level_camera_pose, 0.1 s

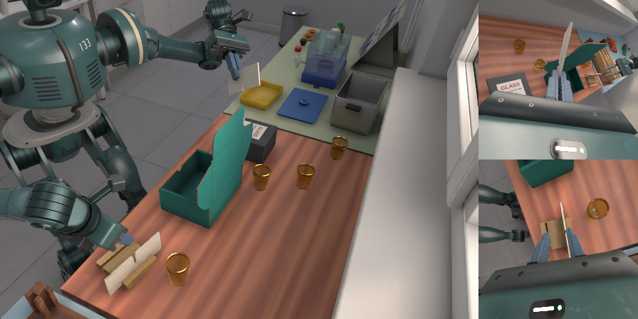R -209 603 478, 26 86 43, 84 2 -55, 32. L 19 453 905, 29 54 -79, -80 -32 -51, 3. Base. Camera 733, 3 63 77, 100 -5 0
R448651369526586543584502445032 L505613476529554421420468449003 B500500500

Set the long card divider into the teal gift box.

R447655364521592534583501444032 L508613482531564430426469440000
